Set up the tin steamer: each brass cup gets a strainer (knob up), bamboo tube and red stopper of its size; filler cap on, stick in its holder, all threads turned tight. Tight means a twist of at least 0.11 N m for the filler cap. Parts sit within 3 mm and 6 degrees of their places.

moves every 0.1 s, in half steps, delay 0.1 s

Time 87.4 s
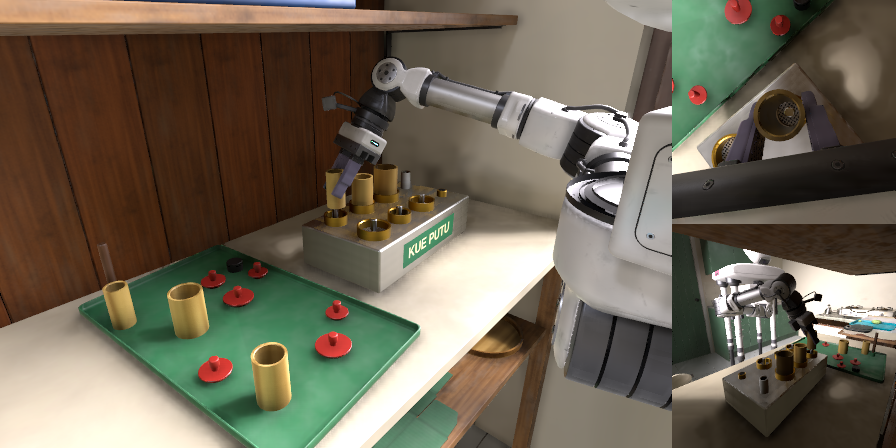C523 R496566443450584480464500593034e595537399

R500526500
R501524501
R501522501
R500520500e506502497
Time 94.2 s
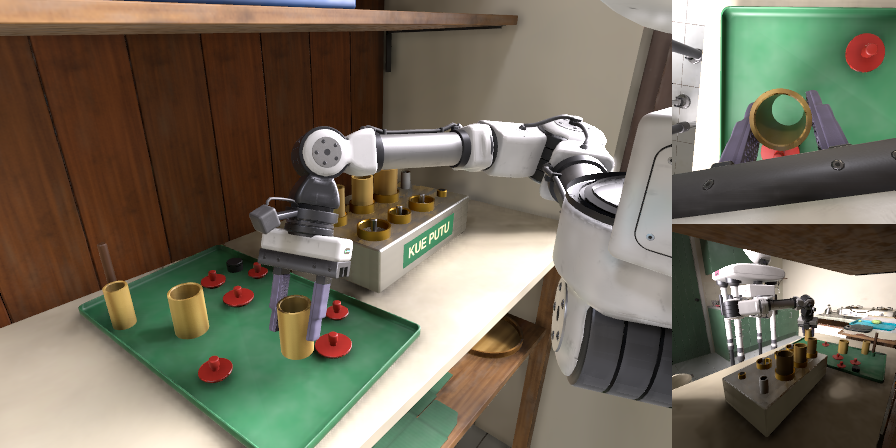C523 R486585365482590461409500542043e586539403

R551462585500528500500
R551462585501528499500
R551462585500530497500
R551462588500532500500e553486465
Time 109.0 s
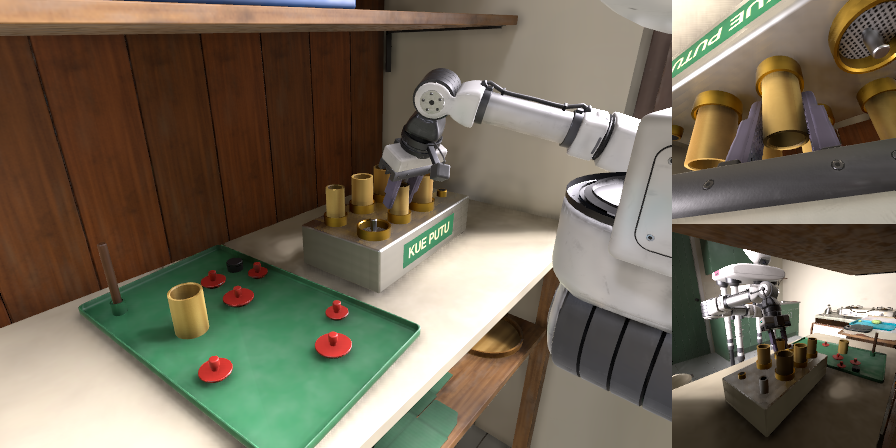C523 R528573447479591535414500448035e618542385

R500500500500500500535
hold
hold
hold
hold
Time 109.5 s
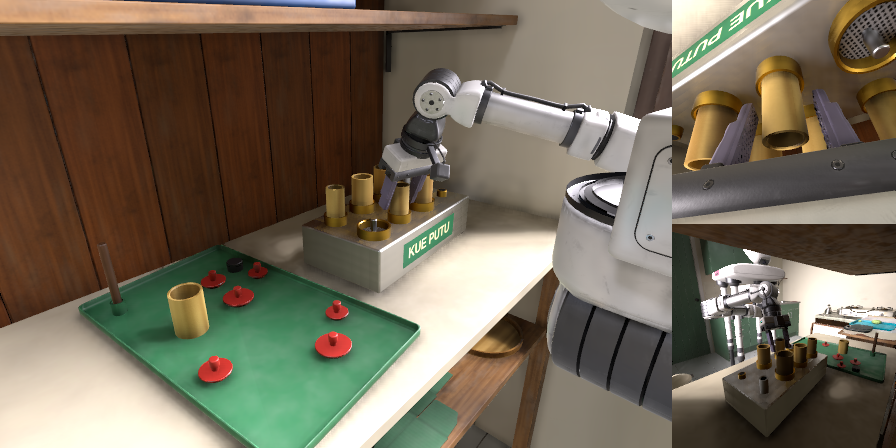C523 R528573447479591535414500448062e618542385

hold
hold
R500484500
R500462500
R498444496
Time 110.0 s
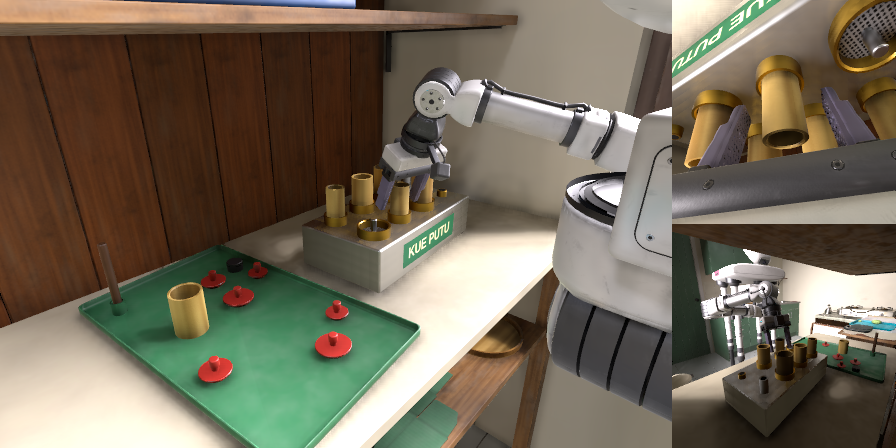C523 R528572447479591535414500448070e618541385

R496436490e492464500
R488446475e493466499
R478466454e494472497
R465486433499500499500e492476500
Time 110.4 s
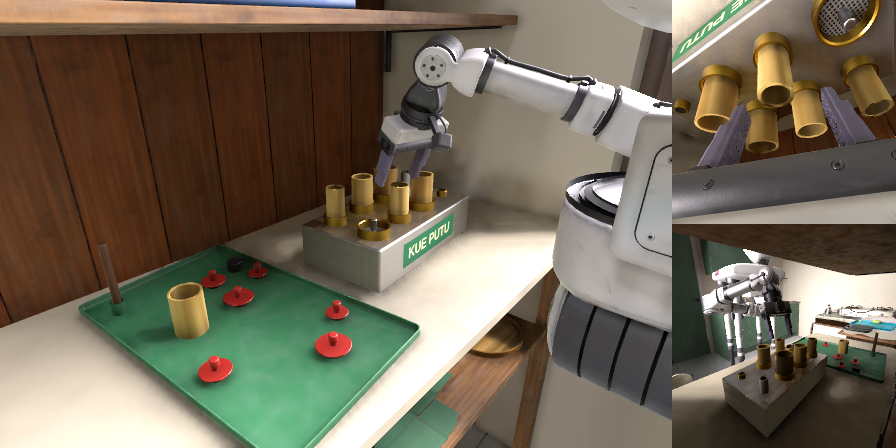C523 R527560444479591535414500448070e617535385

R453496419e486480506
R444504414497500500500e479478510
R439512414
R435516418497498497500
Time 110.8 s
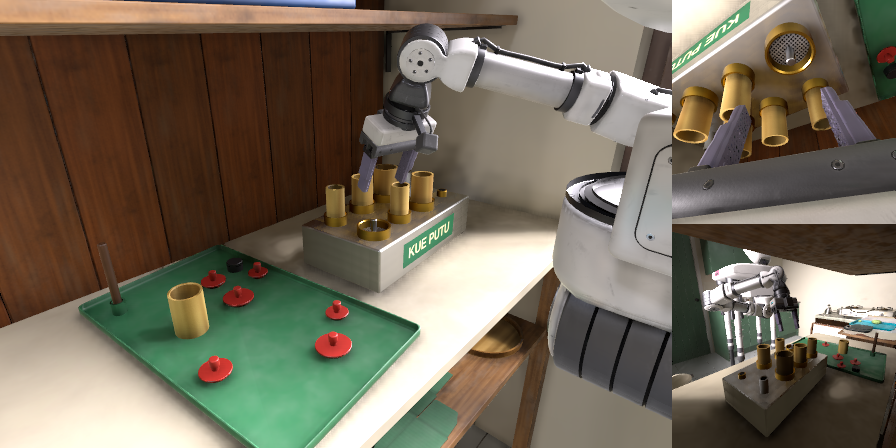C523 R517558428479592534414500449070e614530386

R430518422e448474528
R423518427496500499500e434470531
R418516433e423472534
R414514440496500499500e412472535
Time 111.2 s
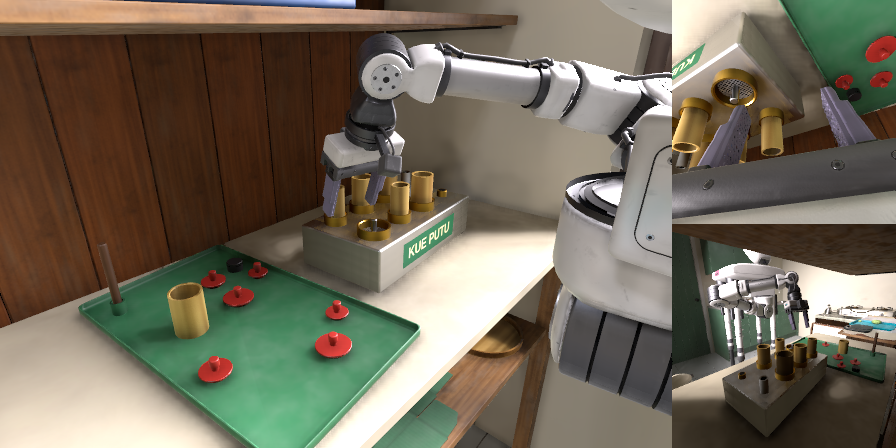C523 R502562410481593532414500448070e602524392

R411514445e403476532
R407514453497500500500e395492532
R403514460497500500500e386514535
R402516467496500499500e385516528
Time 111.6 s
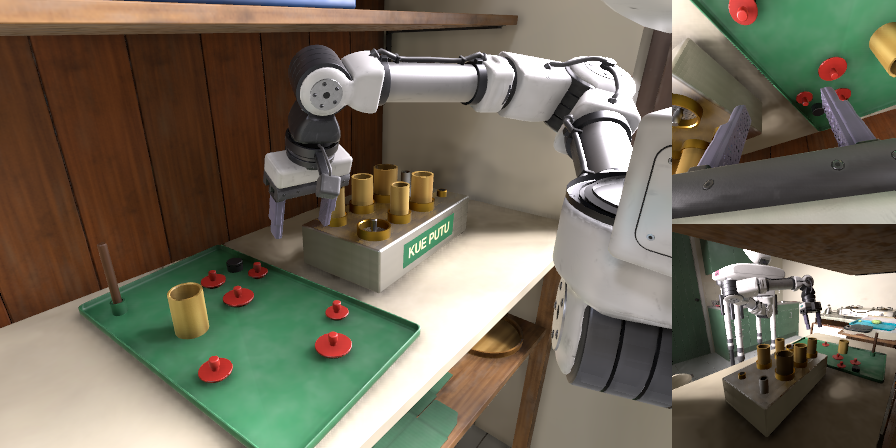C523 R483565398482594530414500449070e581519399

R399520473e389506515
R399522478499498499500e393502505
R399524484e395508500
R404528491499500501500e405512495
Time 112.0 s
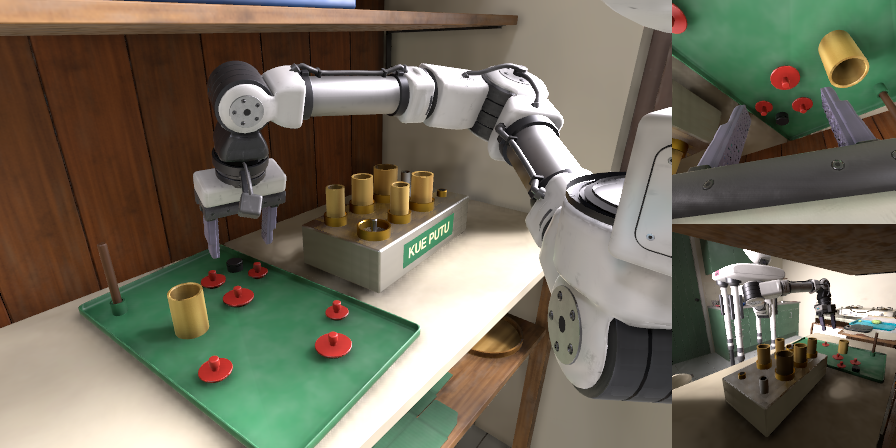C523 R461569392483595528414500448070e556521403

R411532495499500501500e416516492
R434534500e438518493
R460532501
R483520503
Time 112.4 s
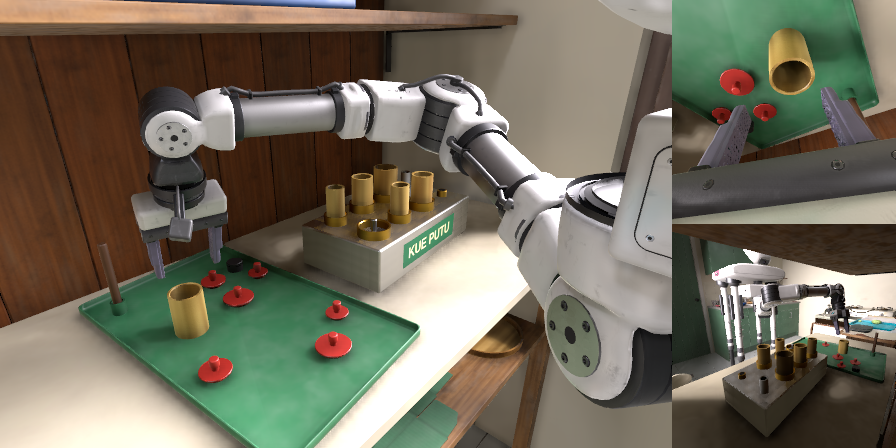C523 R442576390484595527414500448070e538525402

R496508502
hold
hold
R497526503499500499500
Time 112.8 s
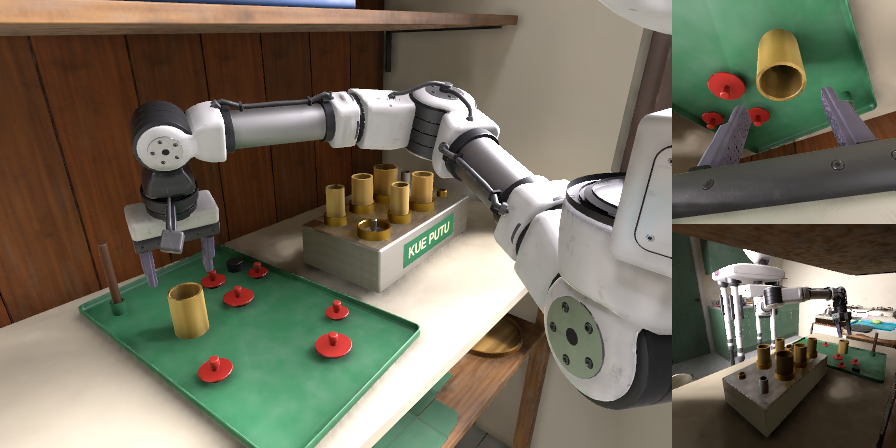C523 R440579390483595528414500448070e536526402

R499550504
R499556504
R501550501e499518504
R500544500
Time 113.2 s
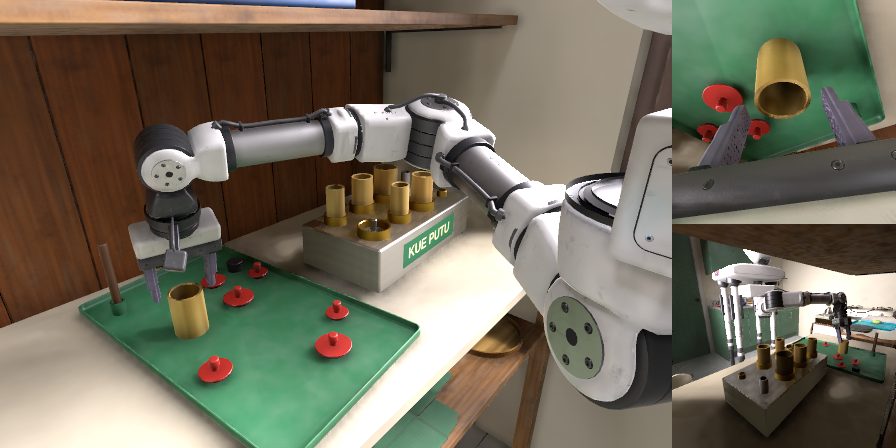C523 R440587391484595527414500448070e535531403

R500540500
R499526499
hold
hold
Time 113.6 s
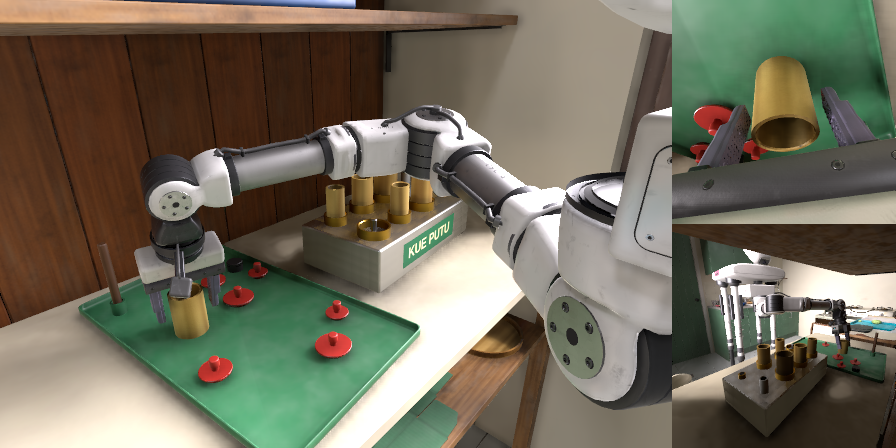C523 R440596391484595527414500448070e535534404

hold
R501500501500500500460
R501500501500500500460
R500500500500500500460
hold
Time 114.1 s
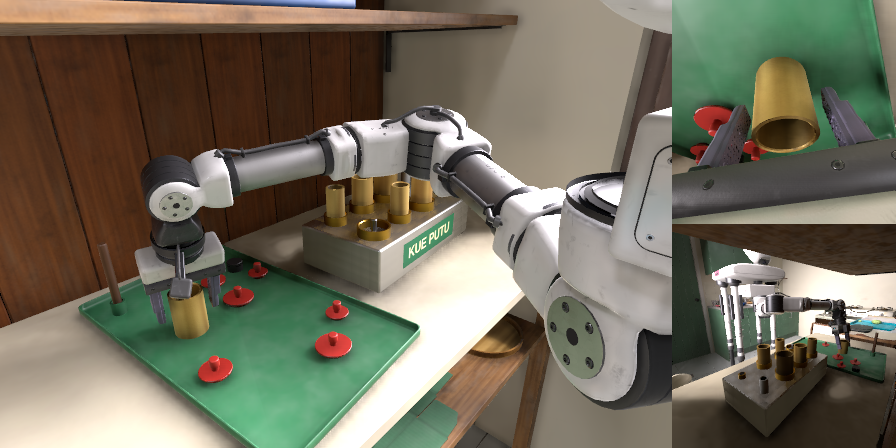C523 R440595391484595527414500448070e535534404

R500500500500500500460
R500500500500500500460
R501496501500500500490
R507480501500500500490
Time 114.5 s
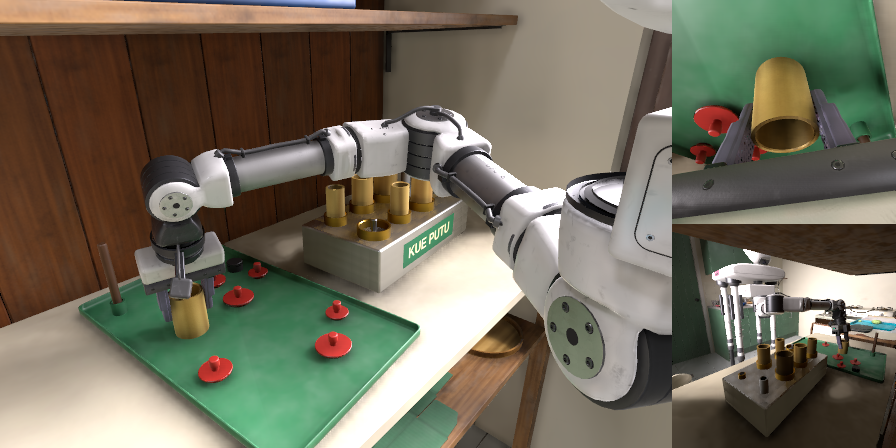C523 R440595391484595527414500448051e535534404

R520462502500500500490
R548454505e548472505
R574454510e577468507
R588456518e591474506
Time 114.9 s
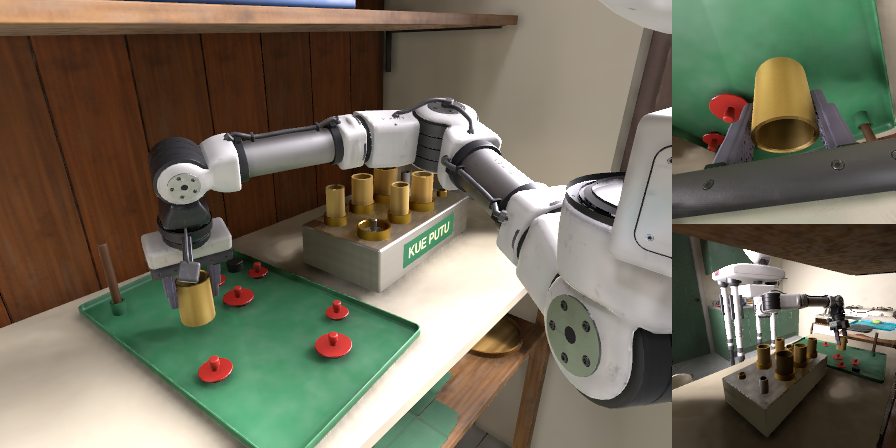C523 R445589391484595527415500448051e540531404

R591458521e596480504
R593460525e599484498
R591462529e599488492
R590462533e599490486
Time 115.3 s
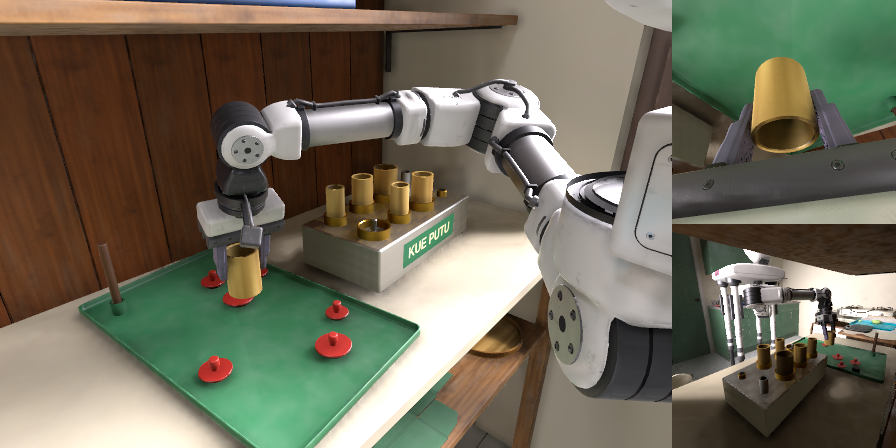C523 R464579396483595527415500448051e561526405

R589460538
R587460542
R585462548
R580462552e580500471
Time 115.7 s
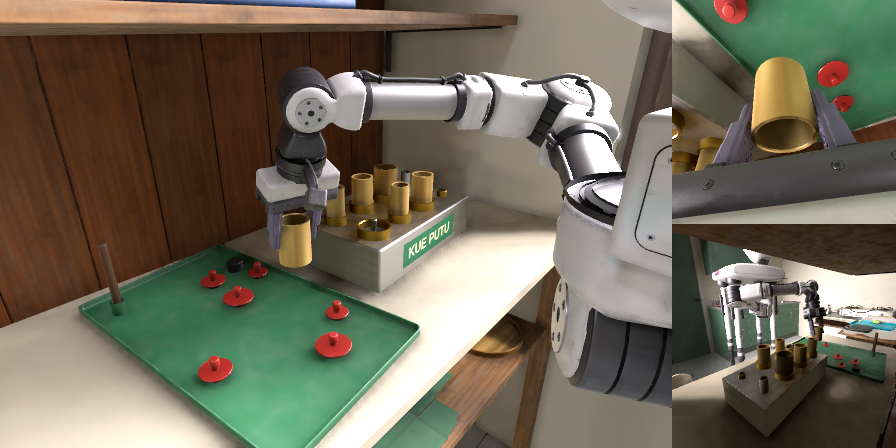C523 R484570404483595527415500448051e583525401

R578462555
R576464559
R575470563
R569484564e549512475
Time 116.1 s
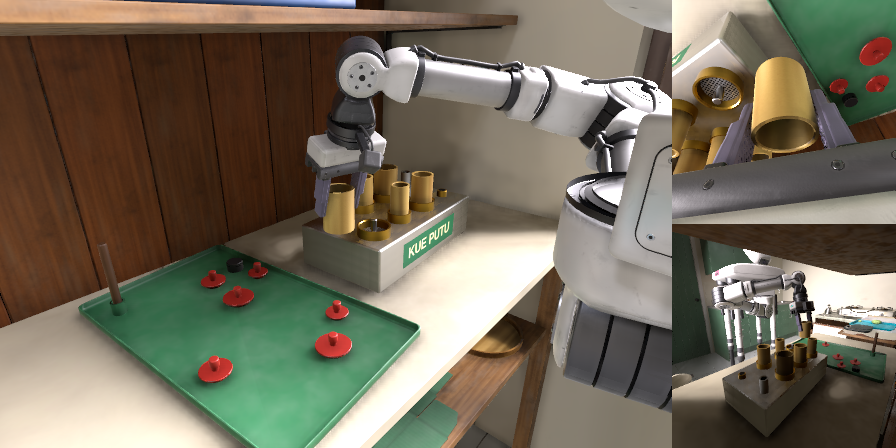C523 R501562416483595527415500448051e599527395

R561496561e541512478
R543510547e527514487
R525520529
R510516513
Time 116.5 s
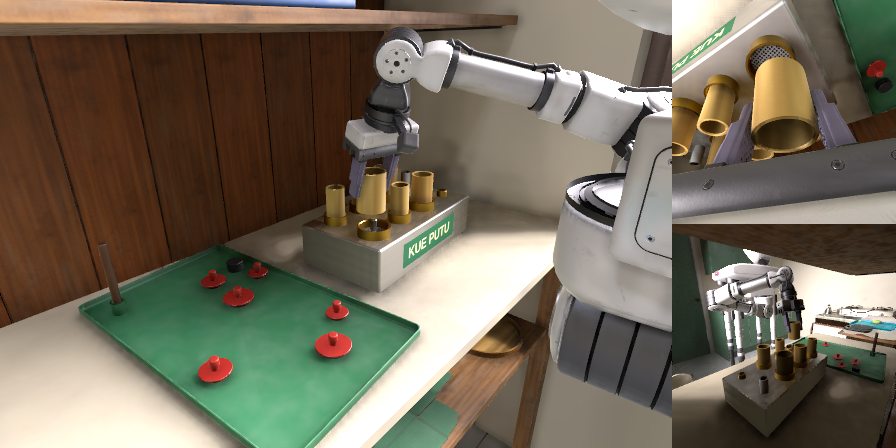C523 R514561428483595527415500448051e608530391

hold
hold
hold
R497524500
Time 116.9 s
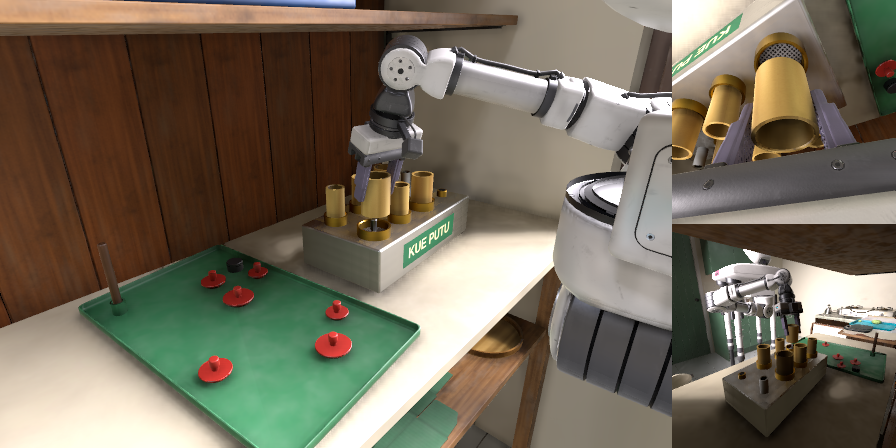C523 R515563430483595527414500448051e609532390

R496544502
R497542503
R499526501
R500518500
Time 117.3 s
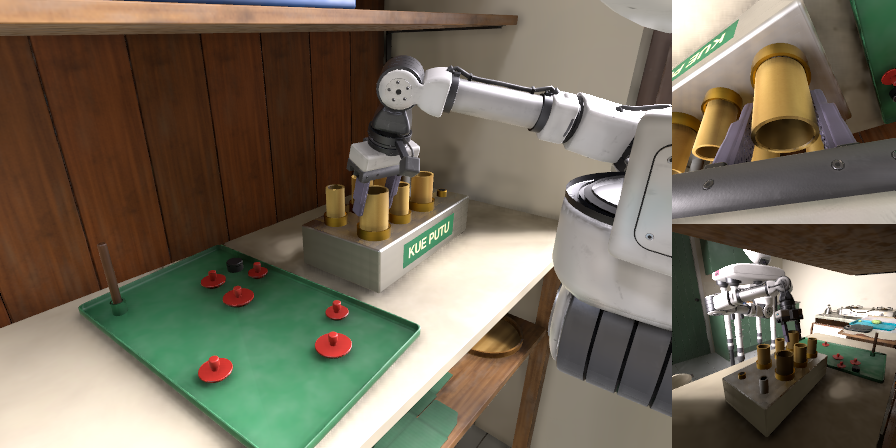C523 R515571430484595527414500448051e609536391

R500516500
R500510500
hold
R500502500499500499500
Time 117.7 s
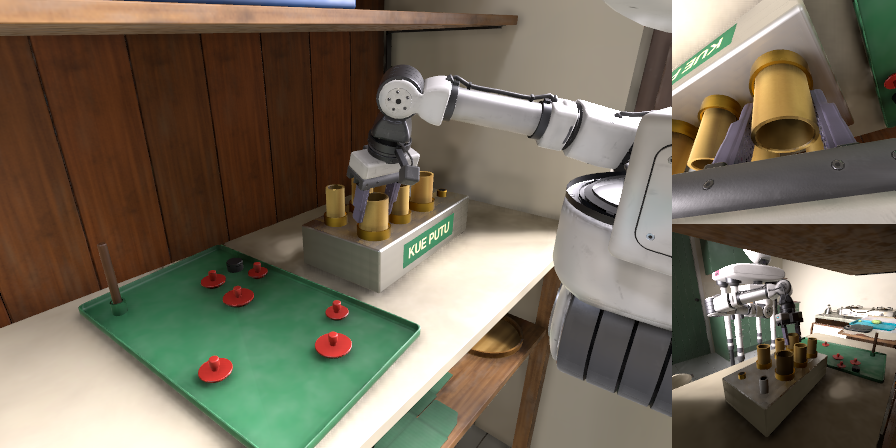C523 R515573430483595527414500448051e610537391

hold
hold
R500502500500500500514
hold
hold
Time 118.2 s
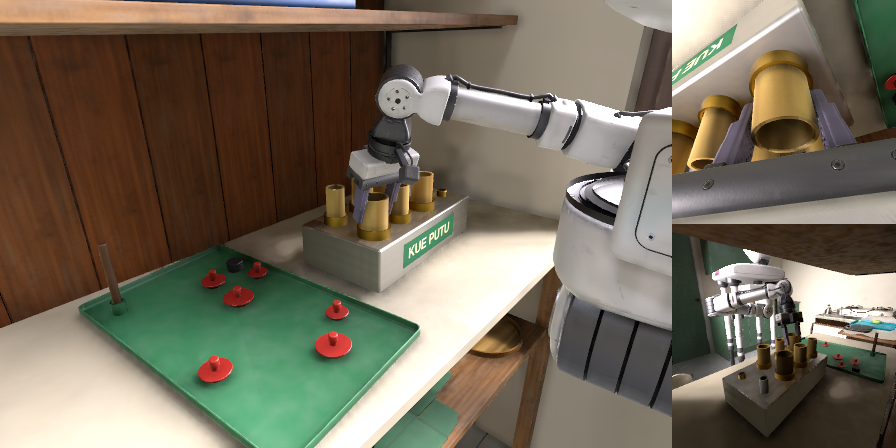C523 R515573430484595527414500448051e609537391

hold
hold
hold
R500494500
R500476500e496482499
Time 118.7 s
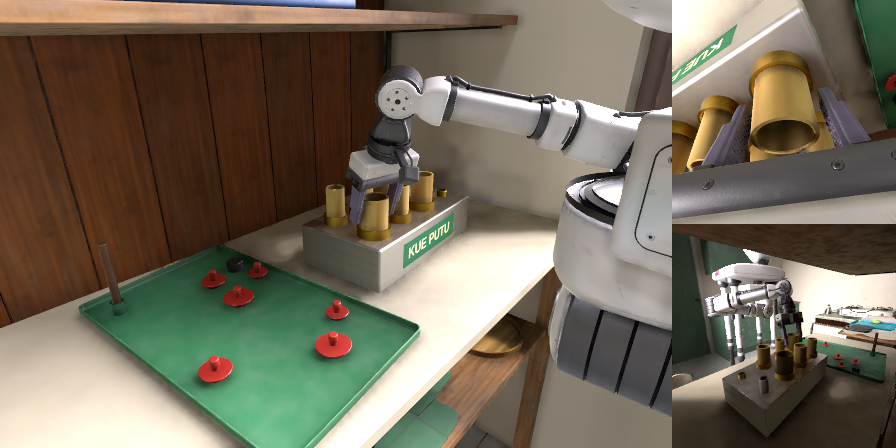C523 R515573430484595527414500448065e609538391

R500454500e496468496
R501440496
R503438489
R507456476497504497500
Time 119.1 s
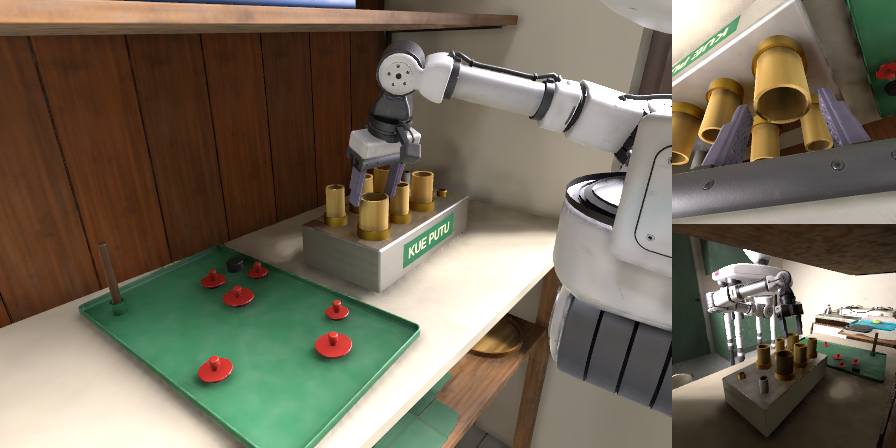C523 R515563430484595527414500448065e609532391

R509480462493510496500
R510498452487520493500
R510504449481526491500e491474497
R507508452479528491500e487472499
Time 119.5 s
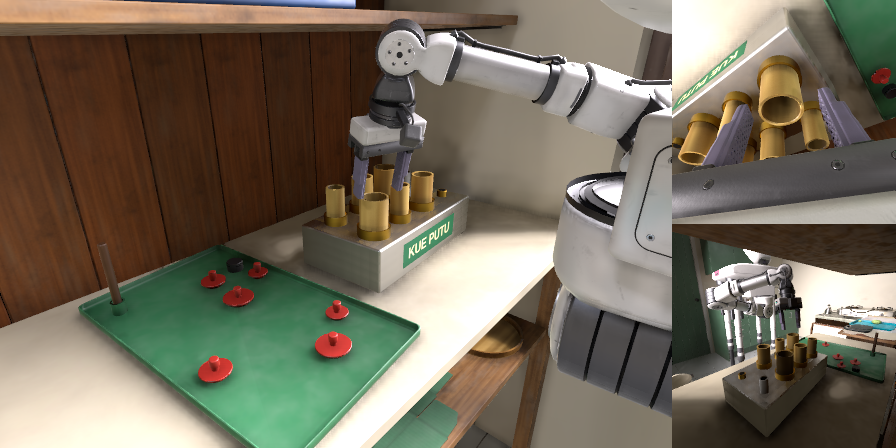C523 R517559421490597521409500458065e608528390

R505512455477528492500
R503514456476530493500
R500516456477530495500
R498518459477528495500
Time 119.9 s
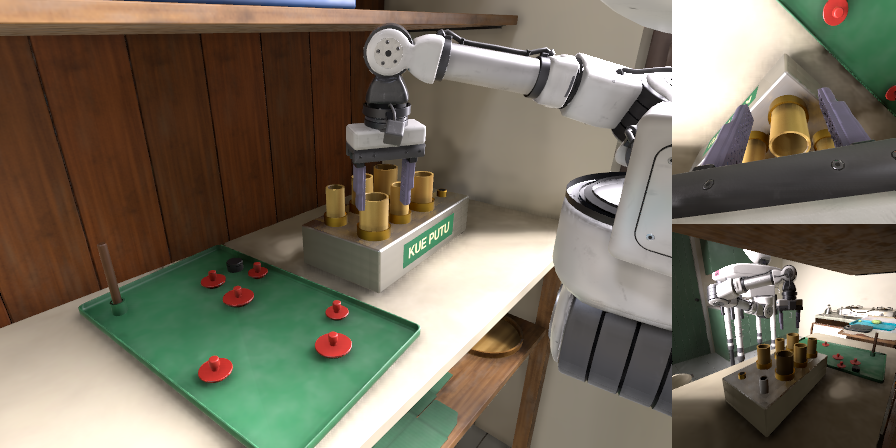C523 R518562411499600505402500479065e605523390

R496518460476528496500
R495516462476530499500
R492514462477530501500
R491514463476528502500e501506501
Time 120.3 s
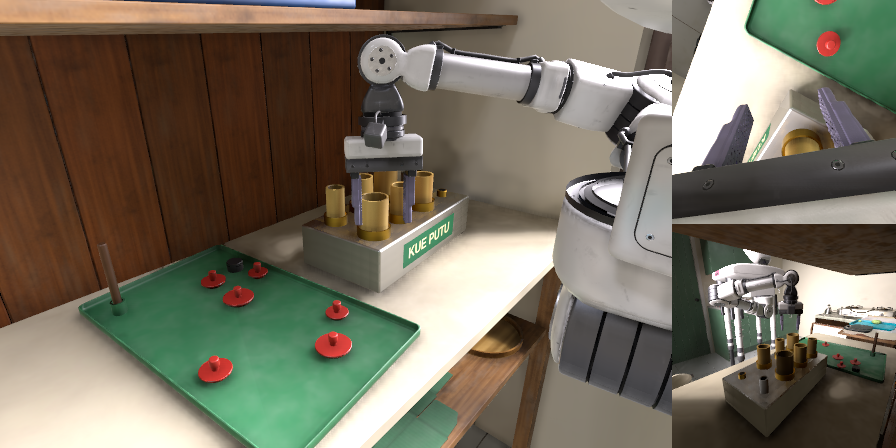C523 R517565402500599488400500501065e604524391

R489512465476528502500
R486510465477530503500
R484512465478530506500
R482512466476528508500
